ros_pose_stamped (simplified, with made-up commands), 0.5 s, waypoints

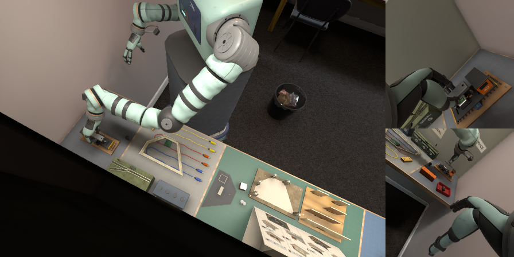R 283 -182 123, 0 0 -100, 90 43 0, 81, tips 13 -10 103, 18 89 104, 3 90 105. L 570 134 89, 0 0 -100, -77 -64 0, 15, tips 13 -24 104, 18 -52 105, 3 -53 105. Base. Camera 370 576 932, -21 -34 -92, -91 41 6
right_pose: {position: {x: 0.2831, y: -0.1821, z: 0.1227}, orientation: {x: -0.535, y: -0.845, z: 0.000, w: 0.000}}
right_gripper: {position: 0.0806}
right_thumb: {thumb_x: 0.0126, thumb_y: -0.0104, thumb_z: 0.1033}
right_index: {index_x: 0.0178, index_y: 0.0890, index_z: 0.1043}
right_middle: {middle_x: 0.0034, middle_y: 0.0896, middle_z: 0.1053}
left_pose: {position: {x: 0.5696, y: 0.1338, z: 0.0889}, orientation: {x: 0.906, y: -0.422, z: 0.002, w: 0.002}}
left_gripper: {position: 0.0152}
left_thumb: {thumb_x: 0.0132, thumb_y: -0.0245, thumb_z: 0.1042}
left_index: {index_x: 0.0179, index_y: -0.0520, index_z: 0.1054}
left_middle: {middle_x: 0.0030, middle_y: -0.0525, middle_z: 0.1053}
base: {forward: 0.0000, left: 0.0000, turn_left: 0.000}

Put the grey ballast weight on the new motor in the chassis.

right_pose: {position: {x: 0.2830, y: -0.1821, z: 0.1227}, orientation: {x: -0.535, y: -0.845, z: 0.000, w: 0.000}}
left_pose: {position: {x: 0.5689, y: 0.1341, z: 0.0721}, orientation: {x: 0.903, y: -0.429, z: 0.001, w: 0.002}}
left_gripper: {position: 0.0003}
left_thumb: {thumb_x: 0.0147, thumb_y: -0.0399, thumb_z: 0.0996}
left_index: {index_x: 0.0176, index_y: -0.0425, index_z: 0.1018}
left_middle: {middle_x: 0.0033, middle_y: -0.0473, middle_z: 0.1034}
base: {forward: -0.0001, left: 0.0000, turn_left: 0.000}
